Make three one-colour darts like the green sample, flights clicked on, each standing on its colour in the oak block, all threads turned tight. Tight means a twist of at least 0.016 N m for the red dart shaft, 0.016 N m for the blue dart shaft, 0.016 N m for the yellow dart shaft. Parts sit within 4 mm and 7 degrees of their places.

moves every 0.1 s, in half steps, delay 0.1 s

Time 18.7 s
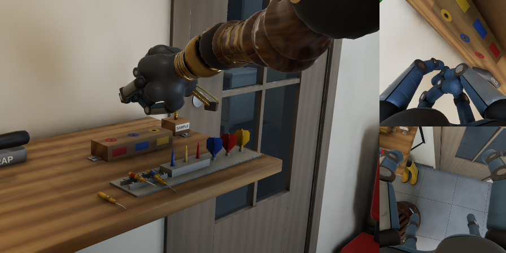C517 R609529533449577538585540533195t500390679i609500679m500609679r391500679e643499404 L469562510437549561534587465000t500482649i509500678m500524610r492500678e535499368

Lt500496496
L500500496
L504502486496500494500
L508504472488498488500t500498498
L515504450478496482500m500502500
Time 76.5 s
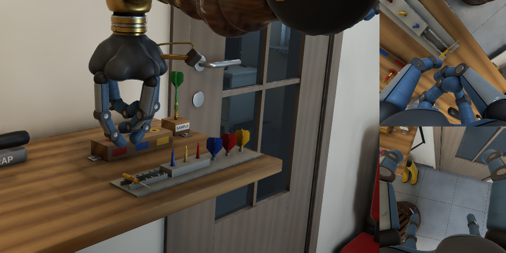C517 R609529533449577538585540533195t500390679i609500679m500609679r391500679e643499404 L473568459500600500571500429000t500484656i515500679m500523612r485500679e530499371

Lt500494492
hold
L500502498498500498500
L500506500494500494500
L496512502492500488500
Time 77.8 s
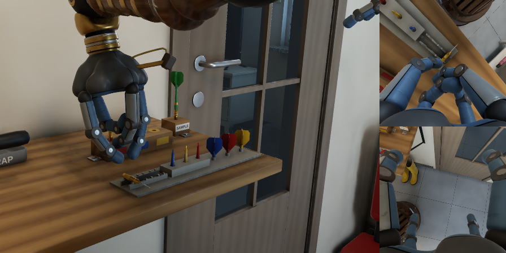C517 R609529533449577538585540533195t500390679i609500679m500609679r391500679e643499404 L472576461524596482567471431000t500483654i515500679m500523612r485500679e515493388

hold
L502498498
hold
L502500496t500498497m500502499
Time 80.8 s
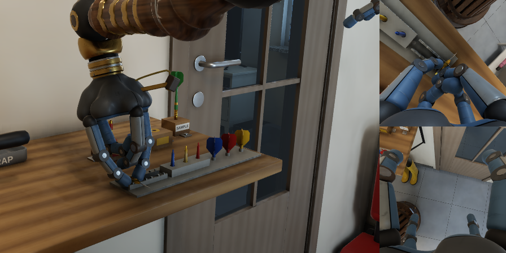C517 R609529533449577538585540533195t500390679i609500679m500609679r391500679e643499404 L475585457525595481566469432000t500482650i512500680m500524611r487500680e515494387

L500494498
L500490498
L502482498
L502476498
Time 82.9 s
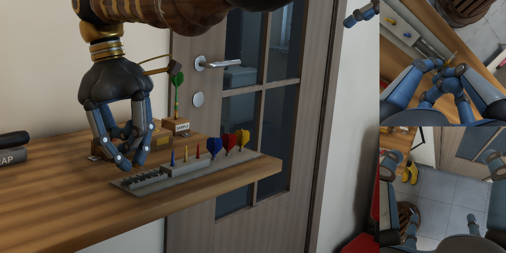C517 R609529533449577538585540533195t500390679i609500679m500609679r391500679e643499404 L475578459523596484567472431000t500483651i512500680m500524611r487500680e517495385

L517458540524500526500
L521460550528500530500
L523468558528500530500
L523478564530500530500
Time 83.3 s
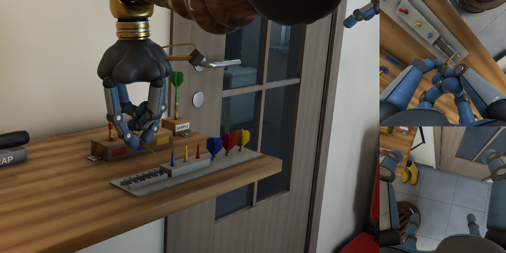C517 R609529533449577538585540533195t500390679i609500679m500609679r391500679e643499404 L478570469504600501570498429000t500483651i512500680m500524611r487500680e525497378

L523490568530500532500
L523496570530500532500
L523496570530500532500
L523496570530500532500
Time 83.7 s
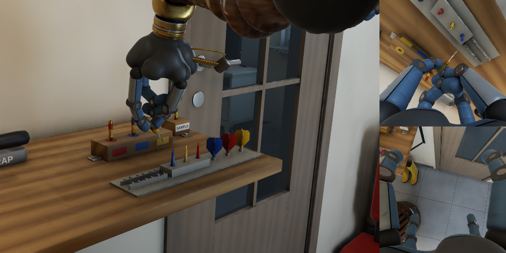C517 R609529533449577538585540533195t500390679i609500679m500609679r391500679e643499404 L482567485480596522567529432000t500482651i512500680m500524611r487500680e531499372

L525498570532502532500
L523498570532502532500
L521498570530500532500
L513500568530500532500
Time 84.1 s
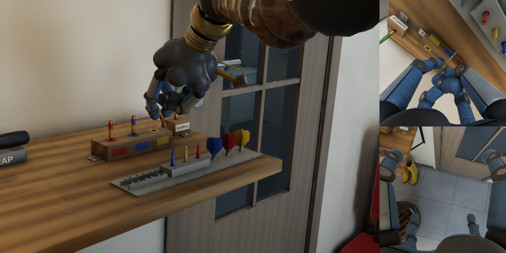C517 R609529533449577538585540533195t500390679i609500679m500609679r391500679e643499404 L486566502459581541556558441000t500483651i512500680m500524610r487500680e534499370

L499502564532502532500
L483504558530502532500
L469508548528500528500
L470506534522502522500
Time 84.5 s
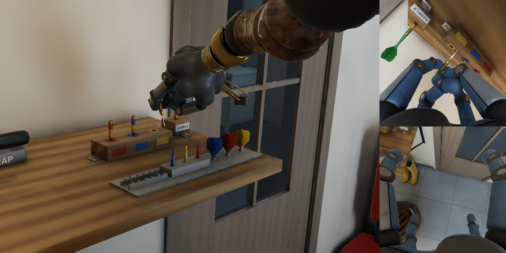C517 R609529533449577538585540533195t500390679i609500679m500609679r391500679e643499404 L484566517442559557539581456000t500483651i512500680m500524611r487500680e534498375

L478506520514502514500
L488502508
L496500500502500502500
hold
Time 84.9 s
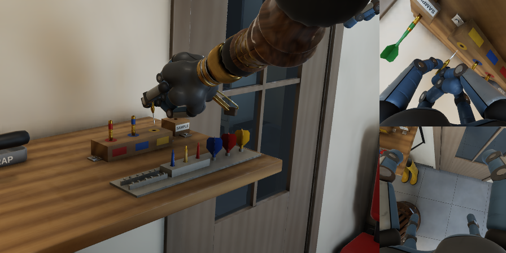C517 R609529533449577538585540533195t500390679i609500679m500609679r391500679e643499404 L480567522438549562532587463000t500482650i512500680m500524611r487500680e532497380

hold
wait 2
L498498498
L498498496
L498498496
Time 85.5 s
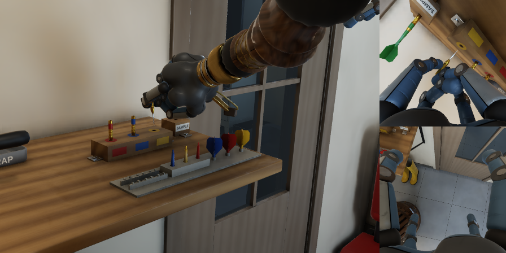C517 R609529533449577538585541533195t500390679i609500679m500609679r391500679e643499404 L480567521438549562532587463000t500482651i512500680m500524610r487500680e532497380

hold
hold
hold
L500502498
L500504498
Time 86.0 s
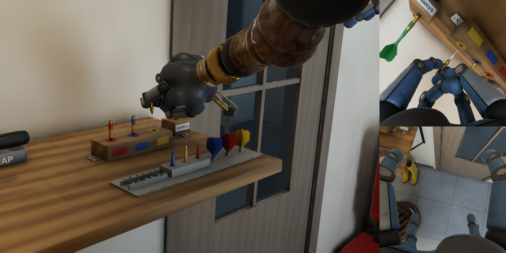C517 R609529533449577538585541533195t500390679i609500679m500609679r391500679e643499404 L480567521438549562532587463000t500483651i512500680m500524610r487500680e532497380

L500506498
L502508498
L502512496
L502514496
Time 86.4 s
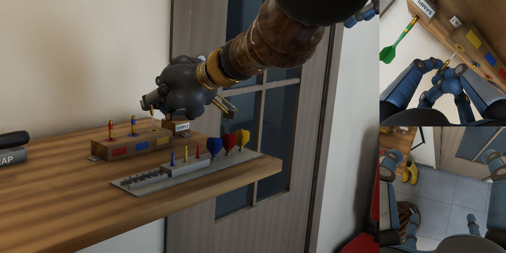C517 R609529533449577538585541533195t500390679i609500679m500609679r391500679e643499404 L480569521438549562532587463000t500482650i512500680m500524610r487500680e532497380

L504512496498500498500
L504512494
L506514492496500496500
L506514492494500492500
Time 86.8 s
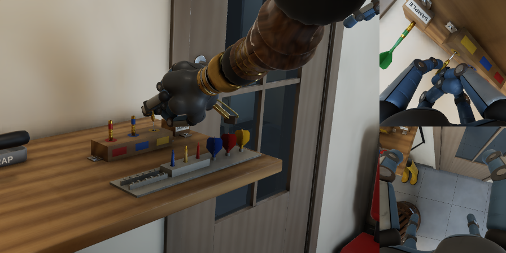C517 R609529533449577538585541533195t500390679i609500679m500609679r391500679e643499404 L481572521438550561532587462000t500482651i512500680m500524610r487500680e532497381

L504512494492500492500
L500514496492500492500
L500512498494500494500
L500508498496500496500
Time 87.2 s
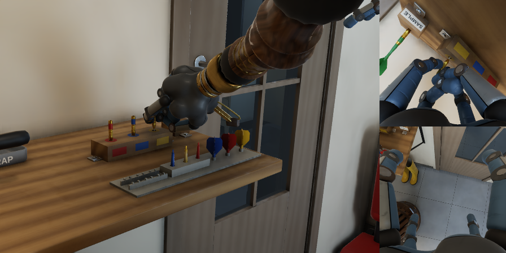C517 R609529533449577538585541533195t500390679i609500679m500609679r391500679e643499404 L482576520441556558537583458000t500483651i512500680m500524610r487500680e531497382

L500504498496500496500
hold
hold
hold
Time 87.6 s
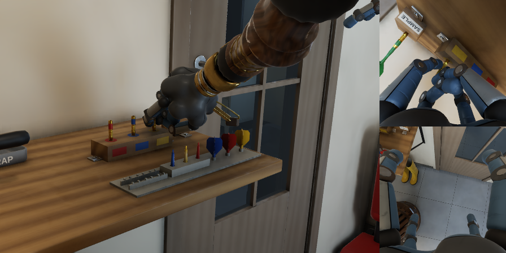C517 R609529533449577538585541533195t500390679i609500679m500609679r391500679e643499404 L482577520443559557539581456000t500482650i512499680m500524610r487500680e531497383

Lt500497497i502501500r498500500
Li502502500
hold
Li502501500r498500500
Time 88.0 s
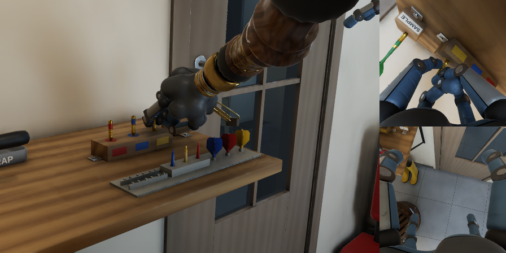C517 R609529533449577538585541533195t500390679i609500679m500609679r391500679e643499404 L482577520443559557539581456000t500482650i513500680m500524610r486500680e531497383

Lt500497496i502500500
Lr499500500
Lt500496496i500499500r501500500
Lr501500499
